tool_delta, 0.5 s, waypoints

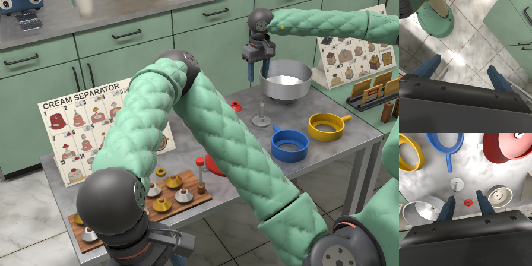R 185 795 1388, 0 100 0, -88 0 -48, 50. L -79 614 382, 24 96 -11, -52 3 -86, 110. Base. Camera 1046, -2 60 80, 100 3 0

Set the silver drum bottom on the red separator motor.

R462443625500500500500 L543455457502534441500 B500500500
